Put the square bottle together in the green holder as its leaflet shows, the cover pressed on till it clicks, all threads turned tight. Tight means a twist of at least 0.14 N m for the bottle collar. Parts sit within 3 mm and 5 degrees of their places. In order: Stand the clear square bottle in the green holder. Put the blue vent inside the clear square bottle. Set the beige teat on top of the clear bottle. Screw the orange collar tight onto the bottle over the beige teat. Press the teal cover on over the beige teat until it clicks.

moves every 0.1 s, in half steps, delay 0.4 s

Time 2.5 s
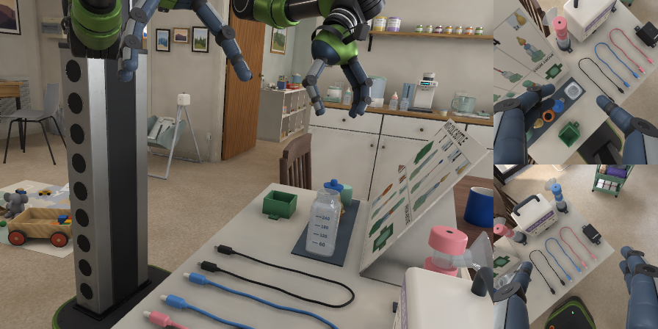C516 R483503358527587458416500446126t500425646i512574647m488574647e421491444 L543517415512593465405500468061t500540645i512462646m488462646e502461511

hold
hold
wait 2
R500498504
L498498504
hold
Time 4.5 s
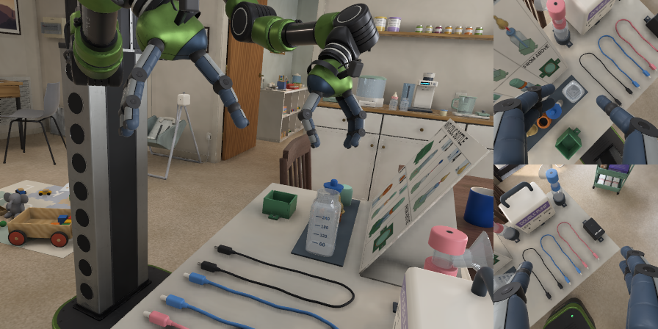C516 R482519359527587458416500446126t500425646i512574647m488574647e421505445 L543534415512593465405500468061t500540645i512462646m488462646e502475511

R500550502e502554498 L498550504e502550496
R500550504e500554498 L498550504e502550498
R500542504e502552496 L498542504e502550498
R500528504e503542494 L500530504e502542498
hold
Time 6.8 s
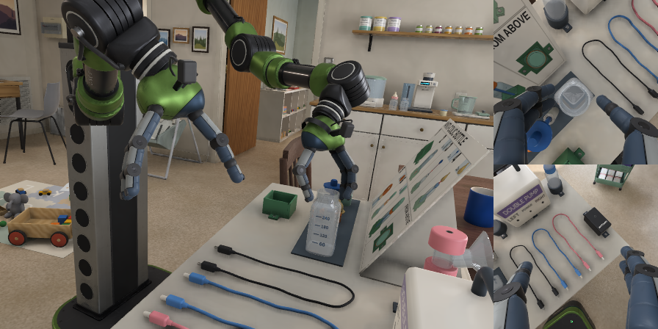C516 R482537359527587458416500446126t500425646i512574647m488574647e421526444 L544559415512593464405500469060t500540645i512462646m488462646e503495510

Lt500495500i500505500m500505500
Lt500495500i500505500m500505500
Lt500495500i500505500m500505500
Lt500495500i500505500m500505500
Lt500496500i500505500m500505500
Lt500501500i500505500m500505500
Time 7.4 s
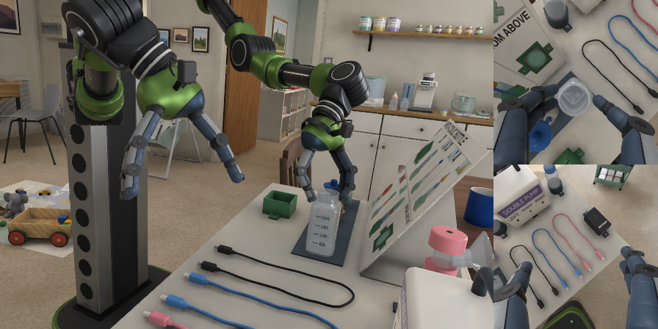C516 R482537359527587458416500446126t500425646i512574647m488574647e421526444 L544559415512593464405500469049t500533645i512467646m488467646e503495510

Lt500501500i500499500m500505500
Li500499500m500505500
Lt500498500i500502500m500501500
Lt500492498i500508498m500505498
Lt500486496i500512497m500510497
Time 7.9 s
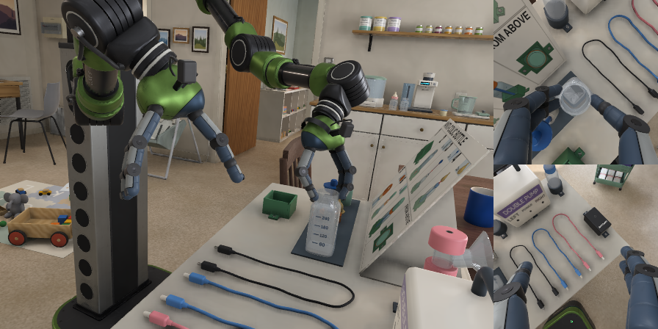C516 R482537359527587458416500446126t500425646i512574647m488574647e421526444 L544559415512593464405500469040t500530645i512473647m488473647e503495510

Lt500484495i500513496m500513496
L498498504t500489497i500510498m500510498
L491486507500494500500t500490498i500509498
L483472513500488500500
L462460523500474500500
L442454537500456500500
L431456552500442500500t500489497
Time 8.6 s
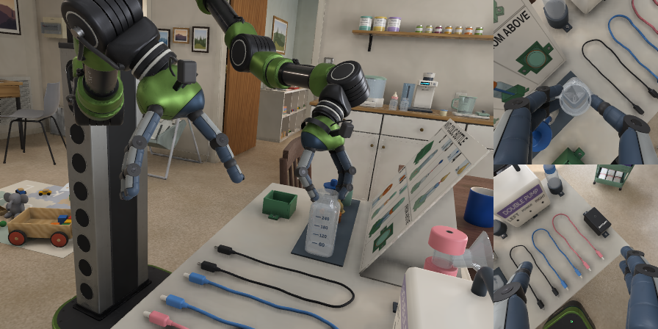C516 R482537359527587458416500446126t500425646i512574647m488574647e421526444 L543560415512593464405500469036t500527645i512474646m488473646e503495510

L432458560498432500500t500487496i500511497m500511497
L442464565498426500500t500486496i500512497m500512497
L452468566498424500500t500485496i500513497m500513497
L464474567500424500500
L472478570500424500500
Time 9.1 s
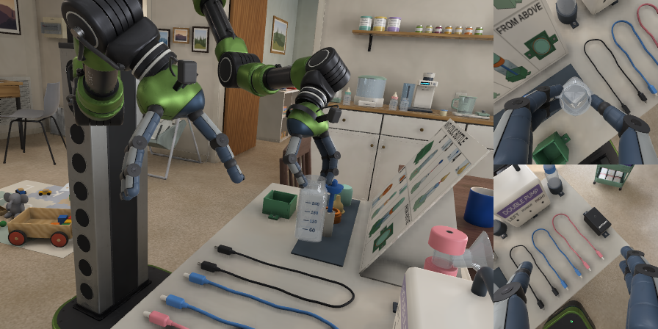C516 R482537359527587458416500446126t500425646i512574647m488574647e421526444 L536553420519593468414500449036t500528645i512474646m488474646e493509519

L479482574500424500500
L485484577500424500500
L493488582500424500500
L498490584500426498500
L504494587500428498500
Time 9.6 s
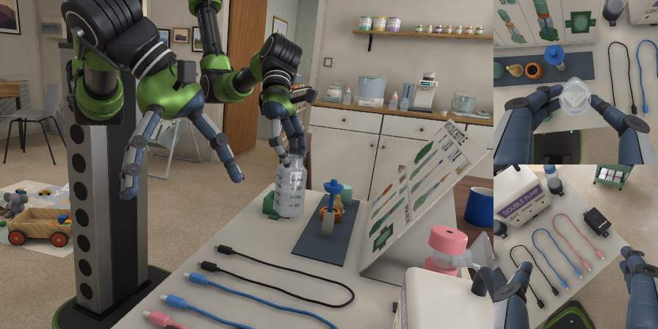C516 R482537359527587458416500446126t500425646i512574647m488574647e421526444 L526546435534593484457500410036t500527645i512474647m488474647e477523535

L510496587500434498500
L513498579500446500500
L512498565500460500500
L508500545
L504500524502488498500t500490497i500510497m500511497
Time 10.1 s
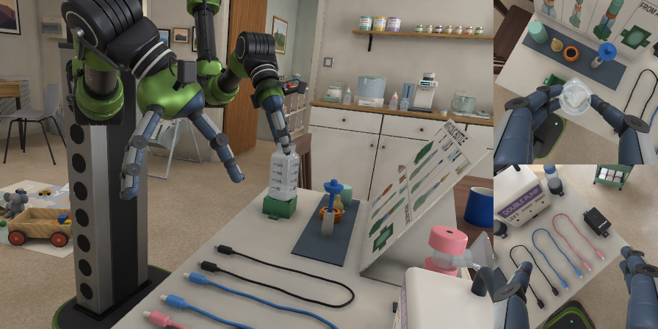C516 R482537359527587458416500446126t500425646i512574647m488574647e421526444 L525544453537593503509500400036t500527645i512474647m488474647e471527542

L501500510t500491498i500509498m500510497
hold
hold
hold
hold
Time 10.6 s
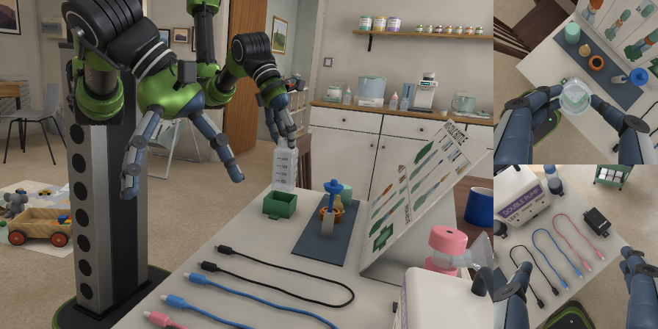C516 R482537359527587458416500446126t500425646i512574647m488574647e421526444 L527544463536593511531500405036t500527645i512474647m488474647e470528546

L498514502500504504500
L498530502501506506500
L498542502501506506500
L500542502502504504500
L500542504
L500540504
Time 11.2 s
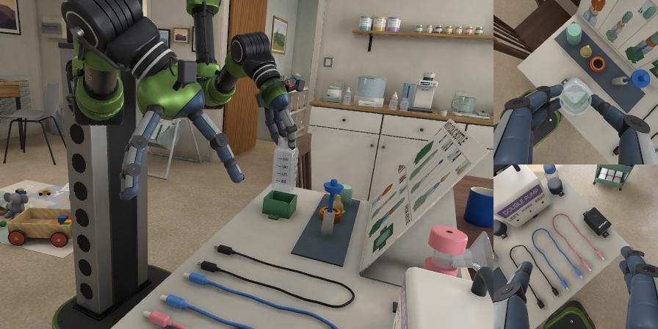C516 R482537359527587458416500446126t500425646i512574647m488574647e421526444 L527545463536593512532500405036t500528645i512474647m488474646e470528546

L498536504
L498530502
L500522502
L500518502
hold
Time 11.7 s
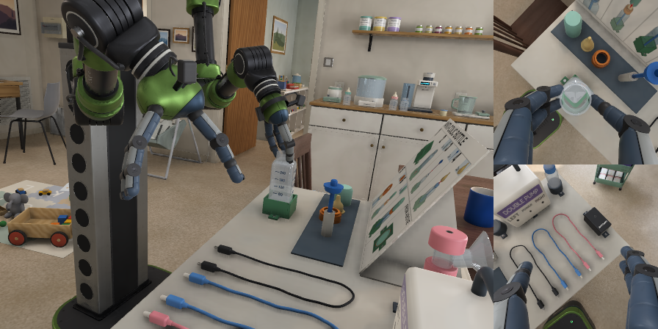C516 R482537359527587458416500446126t500425646i512574647m488574647e421526444 L527555463533594512529503404036t500528645i512474647m488474646e469528548

hold
hold
L500500502500502500500t500492498i500507498m500507498
L500500502500504500500t500497500i500502500m500502500
L500500504500506500500t500501500i500499500m500499500
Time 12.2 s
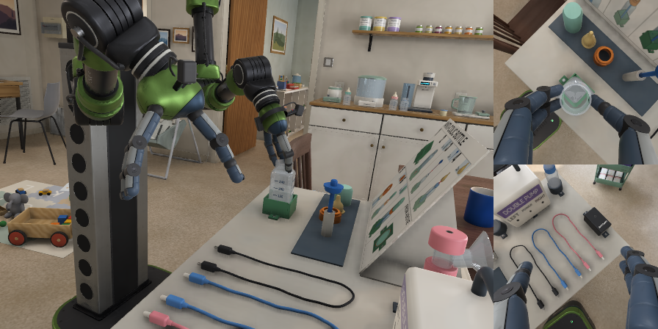C516 R482537359527587458416500446126t500425646i512574647m488574647e421526444 L527559463533593512529502404036t500528645i512474647m488474646e469529549

L500496502500508500500t500502500i500498500m500498500
L502482498498506502500t500504500i500497500m500497500
L509466491498506504500t500504500i500496500m500496500
L522458474497508510500t500507500i500492500m500492500
L534460459497512516500
L538466453497512516500
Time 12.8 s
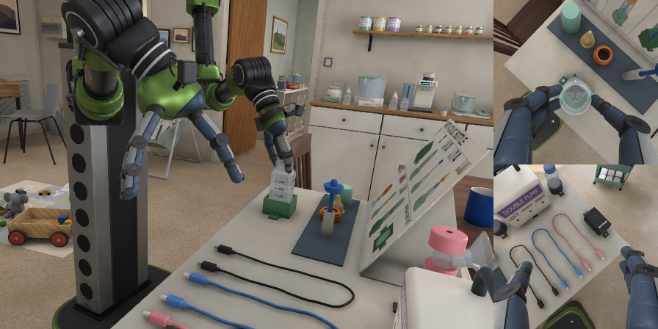C516 R482537359527587458416500446126t500425646i512574647m488574647e421526444 L527559463534593512526503403039t500529645i512472647m488473647e469529550

L534472461497510514500
L520482476
hold
L500496500500502502500
hold
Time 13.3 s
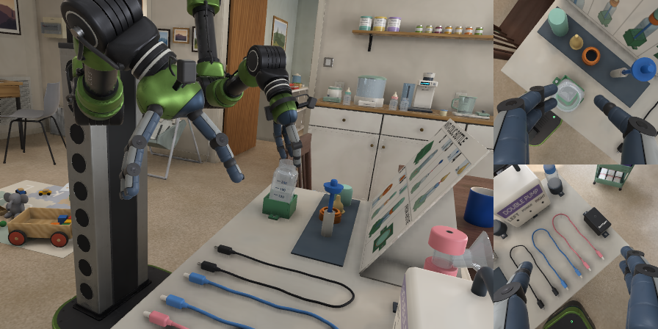C516 R482537359527587458416500446126t500425646i512574647m488574647e421526444 L532552456527596507519502402055t500537645i512464647m488464647e476525540

hold
hold
hold
hold
L500500502
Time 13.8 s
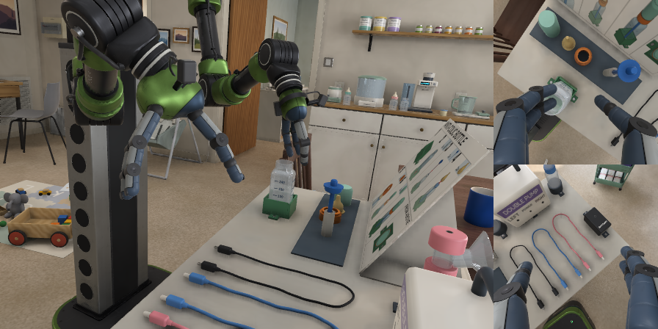C516 R482537359527587458416500446126t500425646i512574647m488574647e421526444 L534550454524597506517502401055t500537645i512464647m488464647e477524539

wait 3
L511490489500502504500t500496501i500505500m500504500
L523482472499506508500t500488501i500512500m500512500
L543484448496512518500t500488500i500512500m500512500
L559494429496518526500t500487500i500513500m500512500
L568506418493522530500t500488500i500512500m500512500
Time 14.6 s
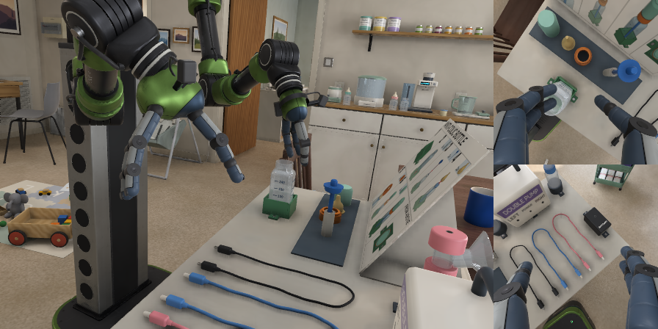C516 R482537359527587458416500446126t500425646i512574647m488574647e421526444 L534550454524597506516503401055t500537645i512464647m488464647e478524538

L568510418493522530500t500497499i500503499m500502499
L554510435494516524500t500491497i500507498m500507498
L538506455495510516500t500499500i500501500m500501500
L520504476497506508500t500493498i500506499m500505499
L511502487t500490497i500509498m500508498
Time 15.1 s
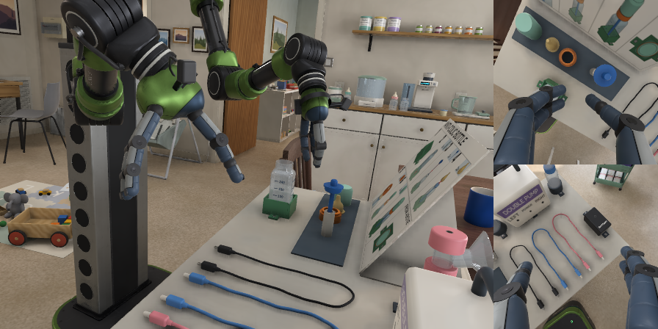C516 R482537359527587458416500446126t500425646i512574647m488574647e421526444 L544550441510599503505502400022t500520646i512481647m488480647e492513524

L505500494498502502500t500501500i500500501m500499500
L504500498t500497500i500503500m500503500
Lt500506503i500497502m500498502
hold
hold
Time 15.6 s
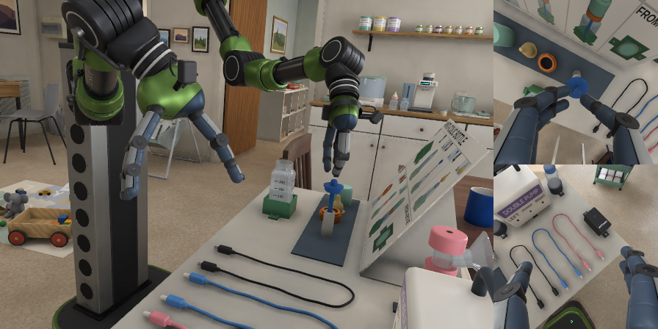C516 R482537359527587458416500446126t500425646i512574647m488574647e421526444 L551551432500600501499501400006t500511643i512488645m488486645e499505518

hold
Li500499500
L498500502
L498510504
L498524504
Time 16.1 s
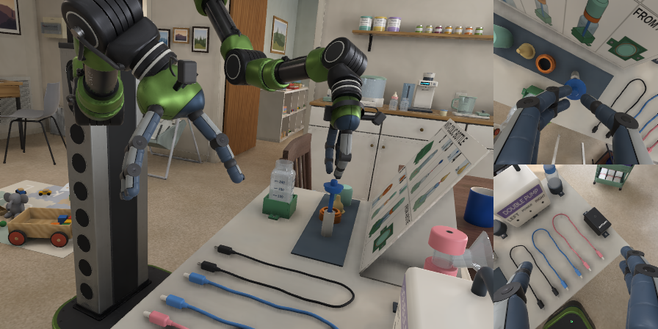C516 R482537359527587458416500446126t500425646i512574647m488574647e421526444 L552551432500600500498500400013t500516646i512486647m488485647e499504518

L498532504
L498532504
L498520504
hold
hold
L498502504500502500500
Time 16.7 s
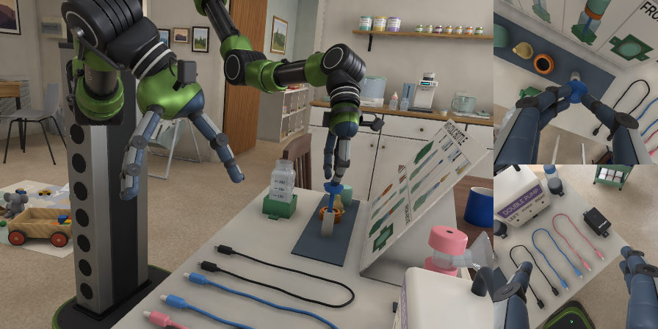C516 R482537359527587458416500446126t500425646i512574647m488574647e421526444 L551555432500600500499500400014t500516646i512485647m488485647e499505518

hold
Li500499500
hold
Lt500495500i500505500m500505500
hold
